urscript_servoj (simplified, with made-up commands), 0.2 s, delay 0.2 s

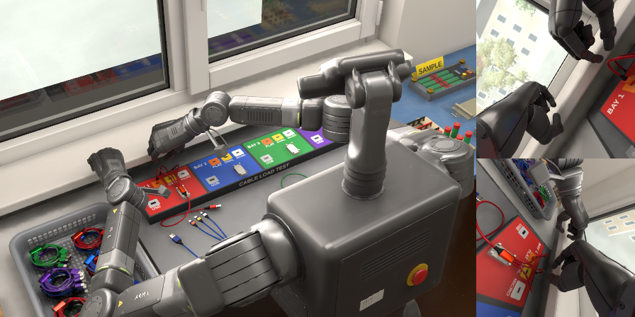R joints 77 8 -80 57 84 -36 -51, 644 89 90, 45 8 -89, 8 99 13, 3, tips 15 34 124, 16 59 125, 6 43 75, -10 40 66, -21 39 59. L joints 40 36 -42 90 -8 -36 36, 669 239 94, 65 19 -73, -74 34 -58, 5, tips 17 -32 106, 18 -62 108, 6 -44 74, -10 -40 66, -21 -39 60. Torso joints 244. Base. Camera -482 551 1160, 64 -39 -67, -52 -85 0
right: servoj([1.3429, 0.1340, -1.4022, 1.0009, 1.4641, -0.6340, -0.8847])
right: rq_move(248)
right: set_thumb([0.015, 0.034, 0.124])
right: set_index([0.016, 0.059, 0.125])
right: set_middle([0.006, 0.043, 0.075])
right: set_ring([-0.010, 0.040, 0.066])
right: set_little([-0.021, 0.039, 0.059])
left: servoj([0.6921, 0.6215, -0.7280, 1.5709, -0.1434, -0.6208, 0.6333])
left: rq_move(241)
left: set_thumb([0.017, -0.032, 0.106])
left: set_index([0.018, -0.062, 0.108])
left: set_middle([0.006, -0.044, 0.074])
left: set_ring([-0.010, -0.040, 0.066])
left: set_little([-0.021, -0.039, 0.060])
set_torso([0.244])
set_base([0.000, 0.000, 0.0000])

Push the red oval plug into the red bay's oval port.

right: servoj([1.2906, 0.0765, -1.3970, 0.8692, 1.5305, -0.5919, -1.0261])
right: rq_move(249)
right: set_index([0.016, 0.060, 0.126])
left: set_index([0.018, -0.061, 0.108])
left: set_little([-0.021, -0.039, 0.059])
